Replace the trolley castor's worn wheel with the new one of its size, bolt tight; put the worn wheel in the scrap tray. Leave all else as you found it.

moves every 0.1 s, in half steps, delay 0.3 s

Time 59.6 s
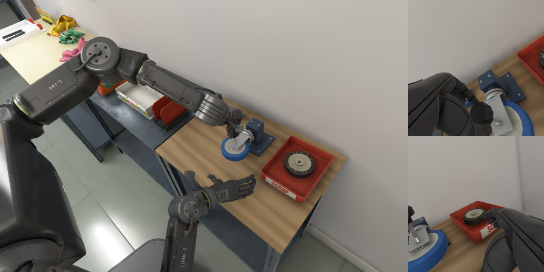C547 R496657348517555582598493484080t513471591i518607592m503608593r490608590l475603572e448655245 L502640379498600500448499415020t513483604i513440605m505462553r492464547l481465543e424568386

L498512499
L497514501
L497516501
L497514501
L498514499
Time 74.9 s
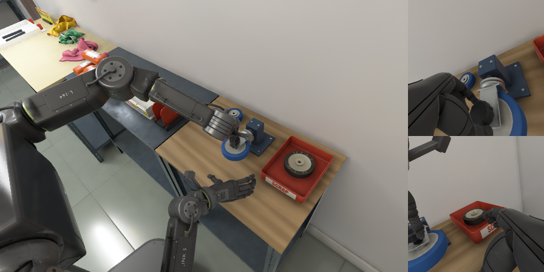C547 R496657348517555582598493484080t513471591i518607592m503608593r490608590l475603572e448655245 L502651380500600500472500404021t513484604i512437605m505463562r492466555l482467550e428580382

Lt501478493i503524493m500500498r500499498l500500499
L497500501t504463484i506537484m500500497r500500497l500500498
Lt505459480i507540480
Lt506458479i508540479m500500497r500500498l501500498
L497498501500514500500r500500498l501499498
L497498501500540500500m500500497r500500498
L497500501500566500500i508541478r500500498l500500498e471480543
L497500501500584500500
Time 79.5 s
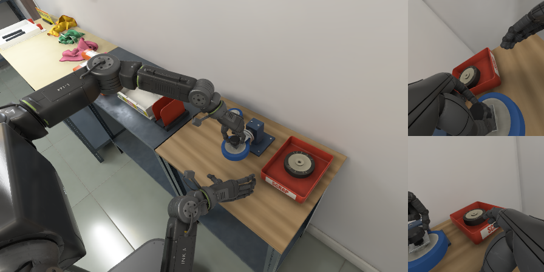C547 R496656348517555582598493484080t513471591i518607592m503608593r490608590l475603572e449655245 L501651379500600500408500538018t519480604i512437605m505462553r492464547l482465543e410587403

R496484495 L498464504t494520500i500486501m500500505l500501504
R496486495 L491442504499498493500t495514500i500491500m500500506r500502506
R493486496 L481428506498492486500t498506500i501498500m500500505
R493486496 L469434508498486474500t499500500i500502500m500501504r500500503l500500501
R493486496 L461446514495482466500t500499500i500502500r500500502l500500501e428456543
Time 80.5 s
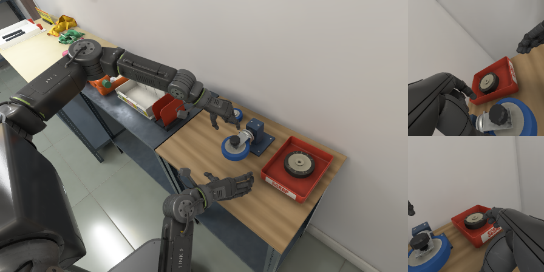C547 R494650347517555582598493484080t513471591i518607592m503608593r490608590l475603572e449655245 L495636383523597499406523526041t513497604i512425605m505463562r492466555l482466548e395578412

R495490497 L453470512492478455500
R496490495 L454470514494478456500
R497492496 L454470514494476456500
R497492496 L457472514494478456500
R497492496 L460476513494478459500
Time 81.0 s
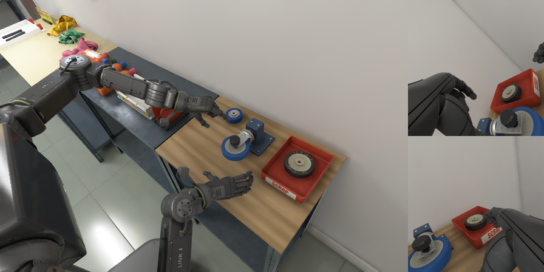C547 R493649347517555582598493484080t513471591i518607592m503608593r490608590l475603572e450655245 L486630385552586499415551511041t513497604i512424605m505463563r492466555l482467550e376596418

R497492496 L465478511494480463500
L469482511496482469500
R499494497 L478488507496488478500
hold
hold
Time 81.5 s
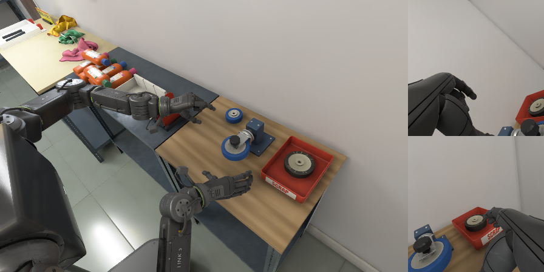C547 R493647346517555582598493484080t513471591i518607592m503608593r490608590l475603572e450655245 L480624387571570504430571499041t513497604i512424605m505463563r492466555l482467550e364610416

hold
hold
hold
hold
hold
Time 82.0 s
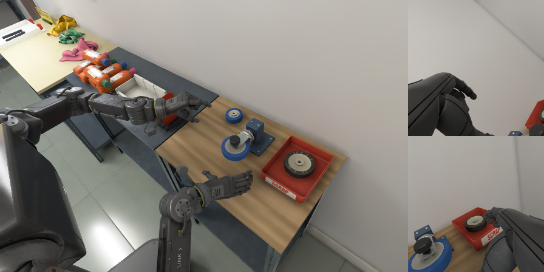C547 R493647346517555582598493484080t513471591i518607592m503608593r490608590l475603572e450655245 L478623388576565506435576495041t513497604i512424605m505463563r492466555l482467550e360616414

R499500497 L501498498
L502498496
hold
hold
hold
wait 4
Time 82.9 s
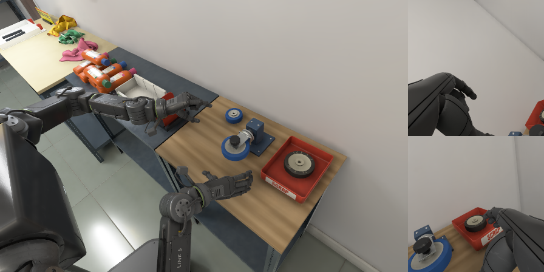C547 R493647346517555582598493484080t513471591i518607592m503608593r490608590l475603572e450655245 L478623388576565506435576495041t513497604i512424605m505463563r492466555l482467550e361616413

hold
hold
hold
hold
hold
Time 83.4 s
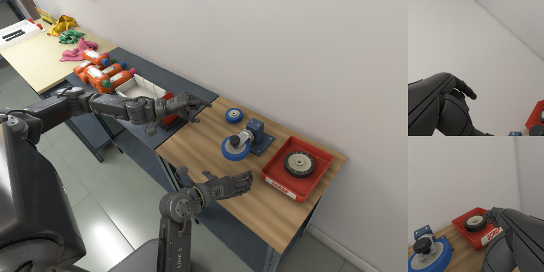C547 R493647346517555582598493484080t513471591i518607592m503608593r490608590l475603572e450655245 L478623388576565506435576495041t513497604i512424605m505463563r492466555l482467550e361616413

done
